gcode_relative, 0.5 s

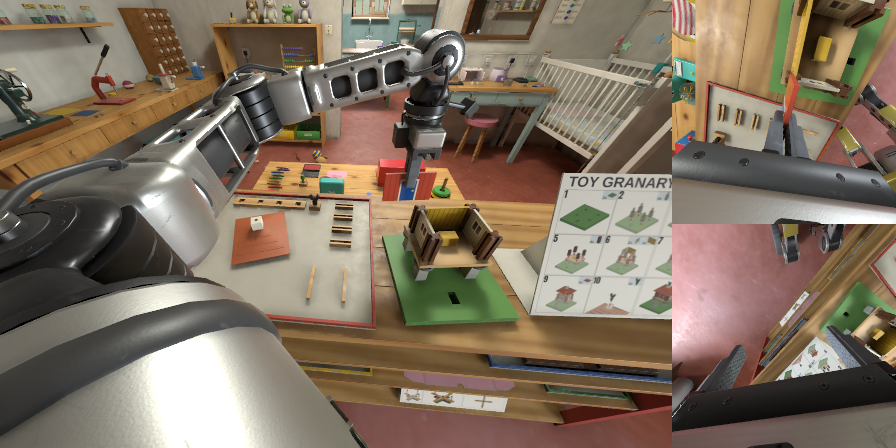R 343 -212 385, 0 0 -100, 0 100 0, 110. L 503 224 227, 3 -2 -100, -73 -68 0, 5. Base. Head 43 43. Camera 100 57 480, 53 50 -68, 69 -73 0

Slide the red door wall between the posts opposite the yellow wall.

T2 G91 G1 X0.9 Y-106.9 Z13.4 A-0.9 B-0.8 C2.0 S0.0
